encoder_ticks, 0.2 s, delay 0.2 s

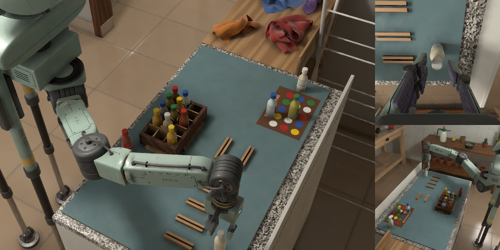R joints 44 104 -83 56 98 -103 -76, 849 -163 128, 0 0 -100, 100 0 0, 36. Torso joints 614. Base. Camera 1096 -781 1273, -33 58 -74, 87 49 0
2544,3234,1101,2684,3167,871,1186,36,614,0,0,2048

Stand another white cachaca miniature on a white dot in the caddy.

2551,3220,1100,2701,3159,881,1193,0,614,0,0,2048
